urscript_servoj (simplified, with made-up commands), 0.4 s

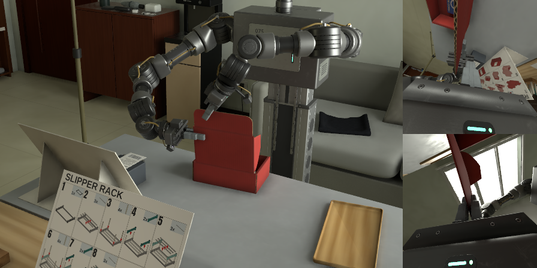R joints 57 37 -74 77 -29 56 51, 544 -95 954, -14 99 0, -98 -14 14, 8. L joints 103 7 -100 73 -55 28 83, 585 -58 1049, -6 -51 -86, 99 7 -12, 0. Torso joints 741. Base. Camera 2063 701 1684, -82 -43 -39, -47 88 1
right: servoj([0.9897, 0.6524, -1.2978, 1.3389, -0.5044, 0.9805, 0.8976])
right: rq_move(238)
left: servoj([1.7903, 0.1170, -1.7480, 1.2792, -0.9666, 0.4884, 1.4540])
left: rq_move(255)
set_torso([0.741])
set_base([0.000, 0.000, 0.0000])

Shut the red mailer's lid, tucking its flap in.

right: servoj([0.9768, 0.6895, -1.3115, 1.4143, -0.4593, 0.9458, 0.7975])
right: rq_move(254)
left: servoj([1.8179, 0.1367, -1.6957, 1.5328, -0.9629, 0.3483, 1.6170])
set_base([0.000, 0.000, -0.0001])
